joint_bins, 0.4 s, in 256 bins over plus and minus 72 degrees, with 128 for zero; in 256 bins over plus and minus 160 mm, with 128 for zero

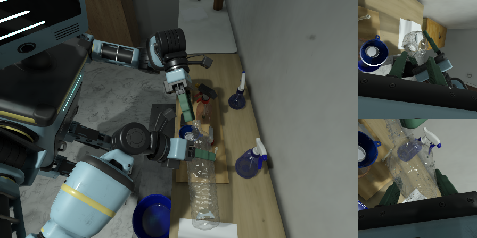R joints 140 53 -99 121 -127 66 5, 603 -207 238, 78 10 -61, 61 -33 72, 67. L joints 105 1 -40 87 -114 81 66, 571 -121 309, 25 -77 -58, -15 -63 76, 42. Torso joints 320. Base. Camera 571 -426 720, -6 58 -81, 100 3 -5

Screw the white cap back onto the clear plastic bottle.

128 128 128 128 128 128 128 146 128 127 129 128 127 129 141 98 128 128 128 128
